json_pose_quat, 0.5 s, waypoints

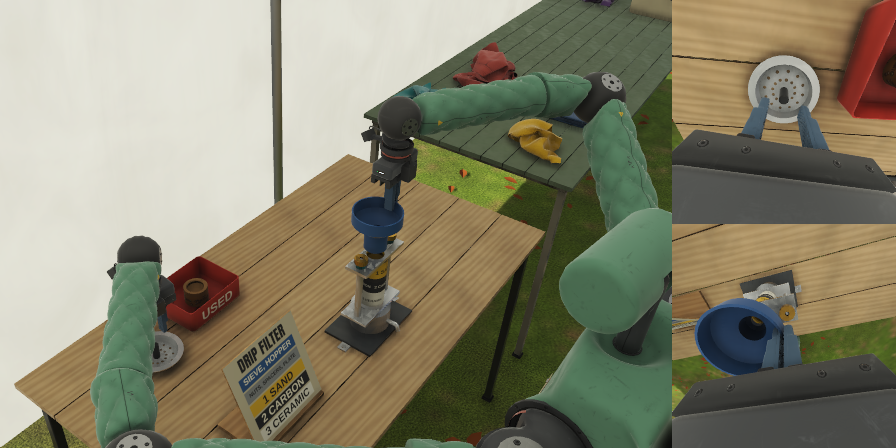R 644 -129 321, 0 -1 -100, 16 -99 1, 3. L 888 353 79, 0 0 -100, 1 -100 0, 41. Base. Camera -121 862 1169, 55 -59 -59, -71 -70 4
{"right": {"position": [0.644, -0.129, 0.321], "rotation": [0.003, 0.997, 0.079, 0.001], "gripper": 0.003}, "left": {"position": [0.888, 0.353, 0.079], "rotation": [0.000, -1.000, -0.003, 0.002], "gripper": 0.041}, "base": [0.000, 0.000, 0.000]}

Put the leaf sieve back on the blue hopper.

{"right": {"position": [0.643, -0.130, 0.321], "rotation": [0.002, 0.997, 0.079, 0.001], "gripper": 0.000}, "left": {"position": [0.887, 0.352, 0.072], "rotation": [0.000, -1.000, -0.004, 0.002]}}
